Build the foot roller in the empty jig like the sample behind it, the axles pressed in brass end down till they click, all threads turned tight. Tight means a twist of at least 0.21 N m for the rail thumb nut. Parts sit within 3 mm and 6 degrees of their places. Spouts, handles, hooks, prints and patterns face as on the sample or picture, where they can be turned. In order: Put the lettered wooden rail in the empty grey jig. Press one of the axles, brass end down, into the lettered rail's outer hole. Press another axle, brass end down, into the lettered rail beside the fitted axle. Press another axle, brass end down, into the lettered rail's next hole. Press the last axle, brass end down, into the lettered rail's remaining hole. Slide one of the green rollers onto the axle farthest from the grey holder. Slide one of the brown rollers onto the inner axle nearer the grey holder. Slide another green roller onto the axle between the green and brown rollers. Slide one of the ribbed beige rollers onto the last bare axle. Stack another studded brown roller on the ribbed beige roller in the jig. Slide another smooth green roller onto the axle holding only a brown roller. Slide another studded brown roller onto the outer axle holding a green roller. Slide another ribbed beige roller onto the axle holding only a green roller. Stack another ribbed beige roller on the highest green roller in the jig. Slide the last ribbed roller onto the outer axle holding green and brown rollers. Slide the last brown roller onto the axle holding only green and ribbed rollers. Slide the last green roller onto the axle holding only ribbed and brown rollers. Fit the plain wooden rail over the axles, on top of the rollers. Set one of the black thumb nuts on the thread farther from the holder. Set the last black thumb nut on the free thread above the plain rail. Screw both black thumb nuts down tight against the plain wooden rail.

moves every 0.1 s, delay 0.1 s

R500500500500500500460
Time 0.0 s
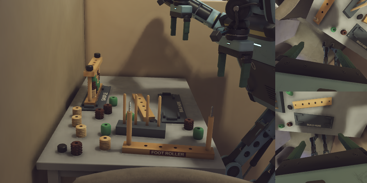C518 R547553595500600500468500595110e545515671 L576571496501600501469500595110e645502465

R497502496500502500460
R492504491500504500460
R484509482500508500463
R477513474500513500500
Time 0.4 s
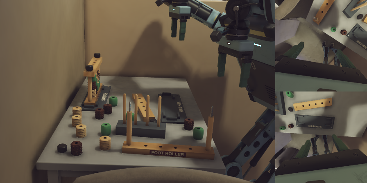C518 R544554593500600500473501596066e545515669 L576571496501600500469500595110e645502465

R472515469499515500500
R469516466499516500500e495502467
R468517465500517501500e496503464
R469517464500518501500e496508462
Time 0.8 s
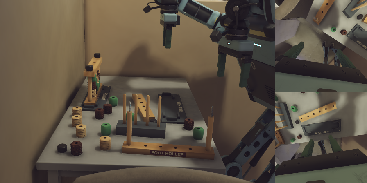C518 R531560579501600499496501600051e542517657 L576571496501600500469500595110e645502465

R469517465500517500500e498510461
R469517465500517501500e500511459
R470516466499516501500e502511459
R473514469499515501500
